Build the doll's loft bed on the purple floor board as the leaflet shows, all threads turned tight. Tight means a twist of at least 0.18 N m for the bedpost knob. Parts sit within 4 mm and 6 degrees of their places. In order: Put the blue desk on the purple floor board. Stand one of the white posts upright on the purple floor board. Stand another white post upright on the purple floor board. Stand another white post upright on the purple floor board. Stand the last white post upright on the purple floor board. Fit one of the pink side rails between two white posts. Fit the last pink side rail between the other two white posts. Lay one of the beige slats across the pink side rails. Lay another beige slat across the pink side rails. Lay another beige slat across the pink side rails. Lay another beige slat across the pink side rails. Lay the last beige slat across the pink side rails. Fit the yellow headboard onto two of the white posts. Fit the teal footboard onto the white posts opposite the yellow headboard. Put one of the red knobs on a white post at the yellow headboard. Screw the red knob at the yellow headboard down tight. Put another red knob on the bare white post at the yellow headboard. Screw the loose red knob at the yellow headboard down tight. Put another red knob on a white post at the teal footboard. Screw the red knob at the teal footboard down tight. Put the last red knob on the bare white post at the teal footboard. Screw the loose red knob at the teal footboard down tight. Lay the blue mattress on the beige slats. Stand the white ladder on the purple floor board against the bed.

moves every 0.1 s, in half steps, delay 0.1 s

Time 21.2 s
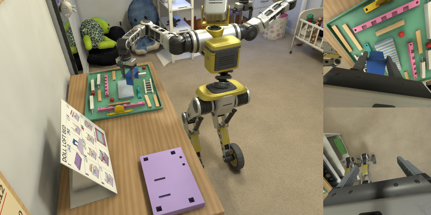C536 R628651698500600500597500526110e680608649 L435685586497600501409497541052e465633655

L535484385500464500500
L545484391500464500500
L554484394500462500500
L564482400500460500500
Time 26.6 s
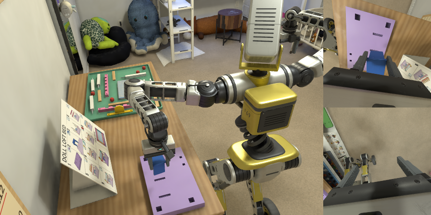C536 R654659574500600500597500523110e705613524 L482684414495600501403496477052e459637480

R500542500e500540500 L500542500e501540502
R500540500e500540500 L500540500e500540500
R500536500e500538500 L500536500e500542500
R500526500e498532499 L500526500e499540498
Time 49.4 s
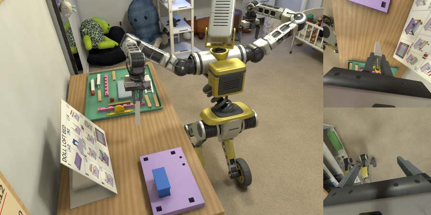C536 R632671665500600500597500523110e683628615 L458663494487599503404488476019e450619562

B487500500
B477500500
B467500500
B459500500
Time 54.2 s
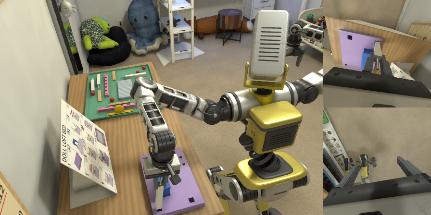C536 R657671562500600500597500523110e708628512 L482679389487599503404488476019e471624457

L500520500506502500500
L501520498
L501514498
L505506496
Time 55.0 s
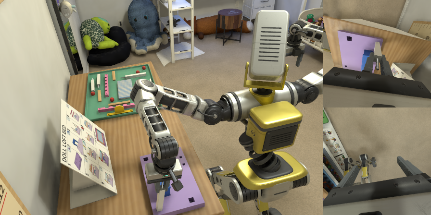C536 R657671562500600500597500523110e708628512 L483683388486599506403488477019e471625454

L472510519484498475500
L479508513491500482500e489522539
hold
L501500502500500500500
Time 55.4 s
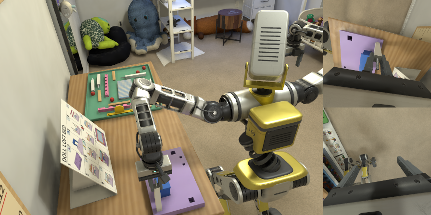C536 R657671562500600500597500523110e708628512 L479685391500600498403500477019e469629464

L501500502
hold
L500500500502500499500
L500510500
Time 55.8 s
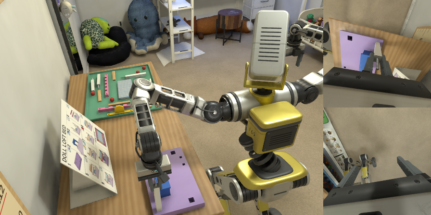C536 R657671562500600500597500523110e708628512 L479685391500600497403500477019e469629464

L499520502
L499518502
L500510500
L500506500
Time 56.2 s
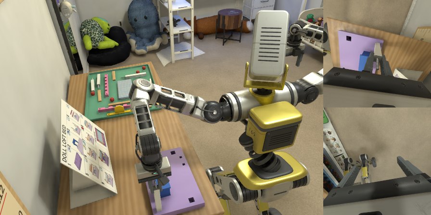C536 R657671562500600500597500523110e708628512 L479688391501600497403500477019e468630464

hold
hold
L501502502500500500512
hold
hold
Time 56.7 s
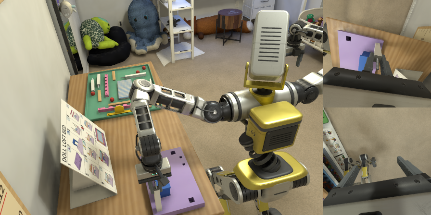C536 R657671562500600500597500523110e708628512 L479688391501600497403500477027e468630464

hold
L500488500
L500468500
L499444502
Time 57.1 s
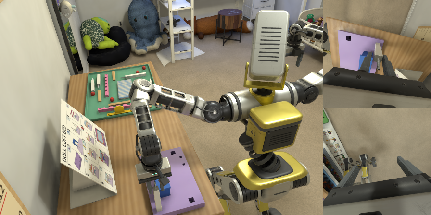C536 R657671562500600500597500523110e708628512 L479688391501600497403500477031e468630464

L497422503
L481422522500516500500
L452442556502542499500
L430464581502560499500
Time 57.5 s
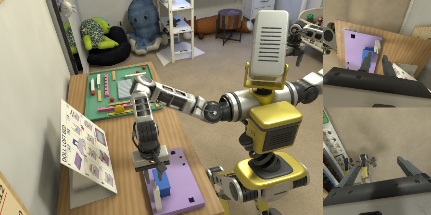C536 R657671562500600500597500523110e708628512 L477673393500600498402500482031e470626466

L420480590502568499500
L417488593502570499500
L418490595502570499500
L418490595500572500500
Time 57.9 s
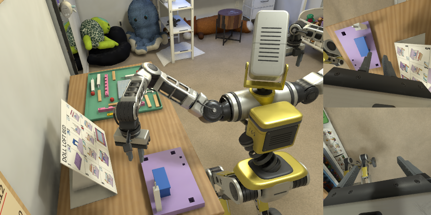C536 R657671562500600500597500523110e707628512 L460667412500600498405501531031e476621483

L417490593500572500500
L417490593502570499500
L417490593502570499500
L417490593502570501500
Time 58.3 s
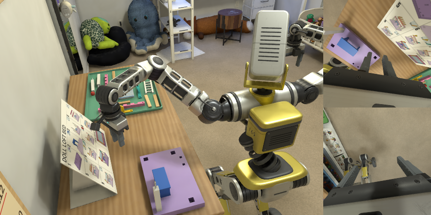C536 R657671562500600500597500523110e708628512 L444665431501600498430502571031e481620494

L416488596502570501500
L415488594502570501500
L417490593502570501500
L422492588502566499500
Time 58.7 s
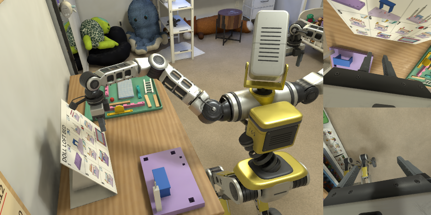C536 R657671562500600500597500523110e708628512 L423662454500600498483502599031e482620495

L429492579502560499500
L441494563504548501500
L455494547504536501500
L471496529502524501500
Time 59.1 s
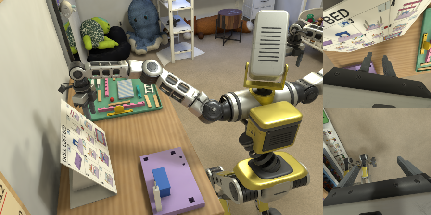C536 R657671562500600500597500523110e708628512 L410661470501600499525501597031e476623488

L486500510
L496500501
hold
hold
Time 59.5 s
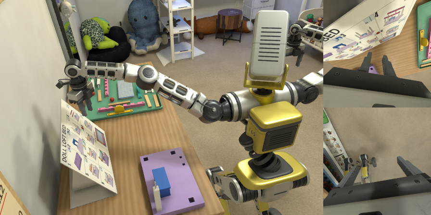C536 R657671562500600500597500523110e708628512 L405660476500600500538500592031e473626483

B502500500
B506500500
B513500500
B520500500
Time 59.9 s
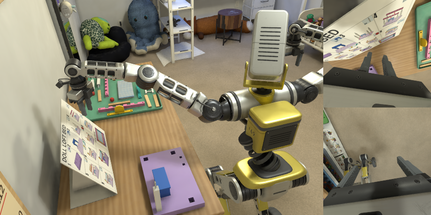C536 R657671564500600500597500523110e707628513 L404660477500600500538500592031e473625484

B526500500
B532500500
B538500499
B543500499
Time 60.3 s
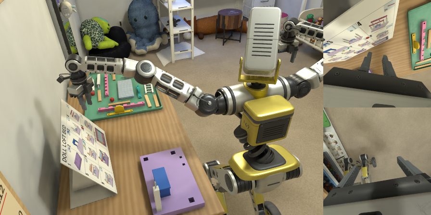C536 R654671573500600500597500523110e705628524 L402660487500600500538500592031e471625495

B548500500
B553500500
B558500499
B561500499
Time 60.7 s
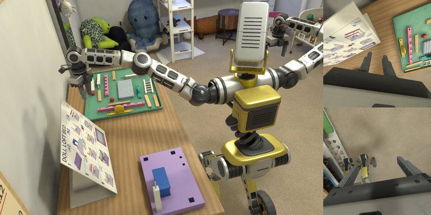C536 R649671597500600500597500523110e700628544 L396660511500600500538500592031e466625516

B564500500
B567500500
B569500499
B570500499
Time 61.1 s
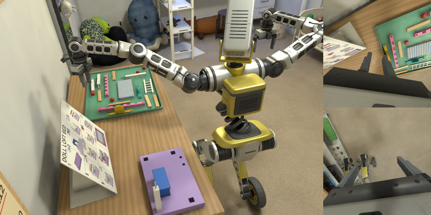C536 R642671625500600500597500523110e694628571 L390660540500600500539500592031e459625543

B571500499
B572500499
B571500500
B570500500
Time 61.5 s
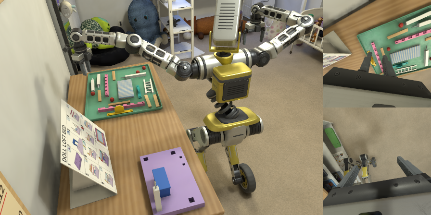C536 R636671652500600500597500522110e687628602 L383660567500600500539500592031e452625575

B569500499
B566500499
B563500500
B560500500
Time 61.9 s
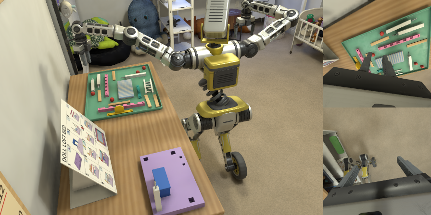C536 R629671685500600500597500522110e680628631 L376660601500600500539500592031e445625605

B557500499
B552500499
B547500500
B542500500
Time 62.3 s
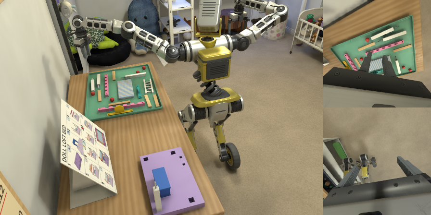C536 R623671709500600500598500522110e674628656 L370660625500600500539500592031e440625629

B536500499
B530500499
B524500500
B518500500
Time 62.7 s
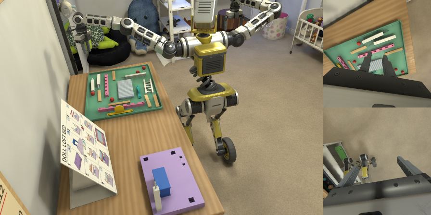C536 R620671724500600500598500522110e671628672 L367660640500600500539500592031e436625646

B511500500
hold
hold
hold
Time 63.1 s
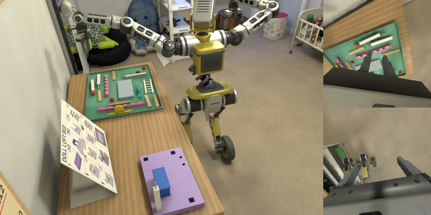C536 R619671727500600500598500522110e669628677 L366660644500600500539500592031e435625651

hold
hold
L498520501500510500500
L496542501500522500500
L492562502500532500500
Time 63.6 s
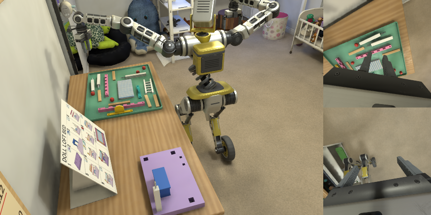C536 R619671727500600500598500522110e669628677 L366662644500600500542500591031e435626651

L489578505500542500500
L487594504500550500500
L487606504500556500500
L487612504500560500500
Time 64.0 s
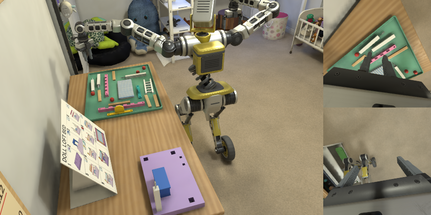C536 R619671727500600500598500522110e669628677 L364679645500600500568500574031e434631657

L487608506501558502500
L488594503501550502500
L492576502500540500500
L494554502500528500500
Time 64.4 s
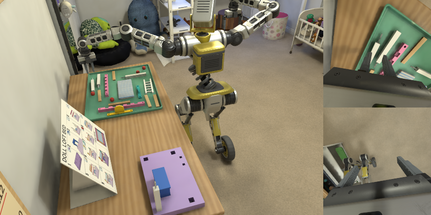C536 R619671727500600500598500522110e669628677 L361702645500600500592500539031e432641659

L496536501500518500500
L497522503500510500500
L498512501500506500500
hold
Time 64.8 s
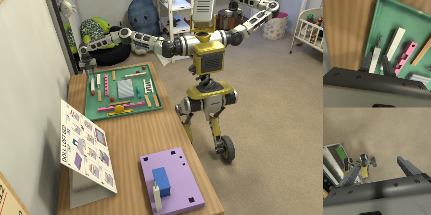C536 R619671727500600500598500522110e669628677 L360711646500600500597500525031e430645658

hold
L500500500
hold
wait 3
L501500498
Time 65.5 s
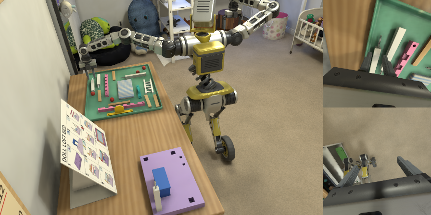C536 R619671727500600500598500522110e669628677 L360712646500600500597500523031e430646658

hold
L500500500
hold
hold
L498512501
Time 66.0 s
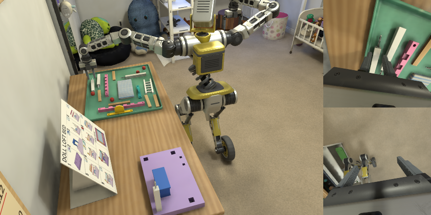C536 R619671727500600500598500522110e669628677 L360712646500600500597500523031e430645658

L498522501502498501500
L498530501
L500534500
L500528500
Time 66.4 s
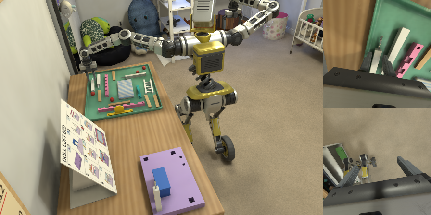C536 R619671727500600500598500522110e669628677 L360717646500600501597500524031e430647658

L500518500
L500508500
hold
hold
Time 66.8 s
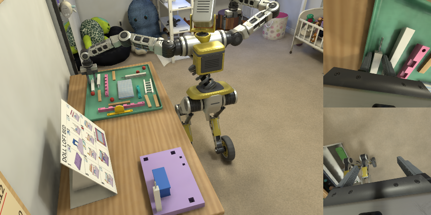C536 R619671727500600500598500522110e669628677 L360721646500600501597500524031e429650658

L500500500500500500469
hold
hold
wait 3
L500480500
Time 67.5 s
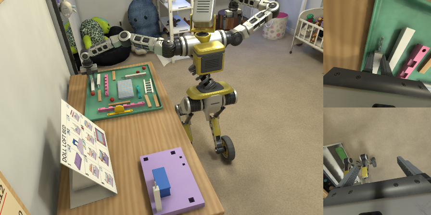C536 R619671727500600500598500522110e669628677 L360721646500600501597500524019e429650658

L501460504
L506444519506502500500
L511440538513502502500
L522444569522502504500
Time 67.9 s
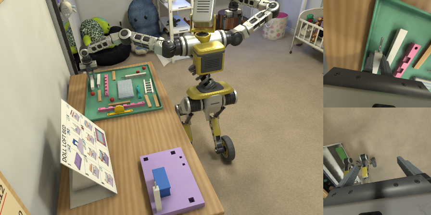C536 R619671727500600500598500522110e669628677 L360713647499600503597500523019e430645659

L530452595531502506500
L535458606535502506500
L535460606538502508500
L535458606538502508500
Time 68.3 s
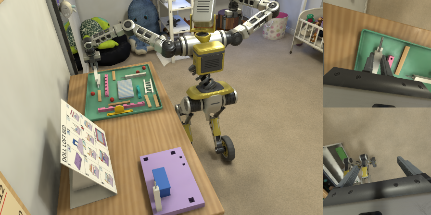C536 R619671727500600500598500522110e669628677 L366702666495597524598500522019e438632665

L534460607537504506500
L534462609537504506500
L536464608538502508500
L536464608538502510500
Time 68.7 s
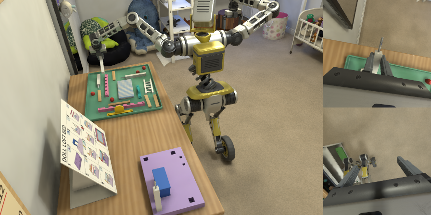C536 R619671727500600500598500522110e669628677 L373695687491587548598499520019e446622669

L534472602536502508500
L526504574526502505500
L516534539516500504500
L507542510509500502500
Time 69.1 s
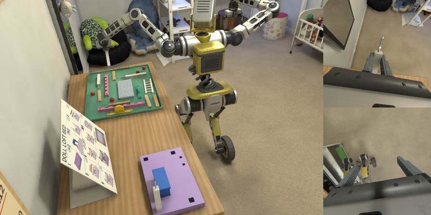C536 R619671727500600500598500522110e669628677 L381689711487569571598500518019e452617670

L503536495
L500522492
L500512494
hold
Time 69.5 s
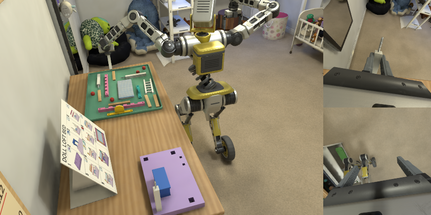C536 R619671727500600500598500522110e669628677 L382697712486566574598500518019e449620670

hold
L500500500
hold
L500500500500500500509
L502502493
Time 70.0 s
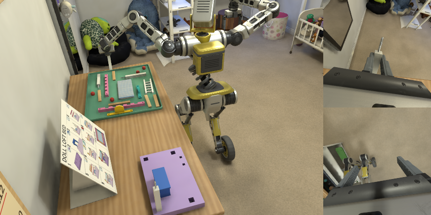C536 R619671727500600500598500522110e669628677 L382697712486567573598500518019e449620670

L502502487498500499500
L502498485491500498500
L502490485484500496500
L505486480476500497509
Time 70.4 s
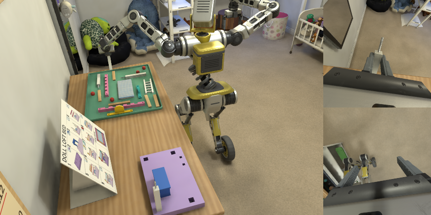C536 R619671727500600500598500522110e669628677 L382697709487570571598500518020e449619670

L505482476469500494500
L506478469463500494500
L506478465458500493500
L507480460456500492500
